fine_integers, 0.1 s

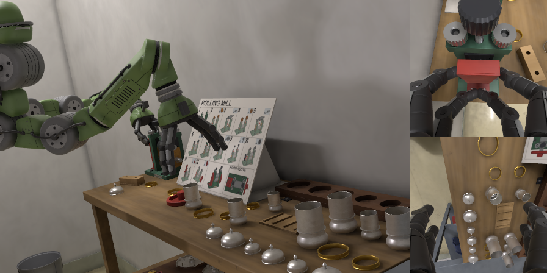R 380 -499 184, 14 -15 -98, 99 1 14, 126, tips 18 -74 147, 18 74 147, -18 74 147, -18 -74 147. L 610 248 119, 1 -59 -80, -100 -1 -1, 51, tips 19 32 146, 18 -34 146, -18 -6 145, -18 3 146. Base. Camera -187 -1583 430, 48 86 -16, 85 -50 -17
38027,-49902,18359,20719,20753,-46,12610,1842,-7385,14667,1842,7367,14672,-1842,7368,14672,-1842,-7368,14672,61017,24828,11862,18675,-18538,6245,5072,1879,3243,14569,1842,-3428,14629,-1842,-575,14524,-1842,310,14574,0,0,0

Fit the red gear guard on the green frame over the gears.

38017,-49920,18355,20719,20754,-43,12610,1842,-7381,14668,1842,7362,14674,-1842,7362,14675,-1842,-7362,14675,61012,24830,11803,18686,-18545,6243,3610,1875,486,13615,1842,719,12828,-1842,2817,11987,-1842,-3197,11809,0,6,-2
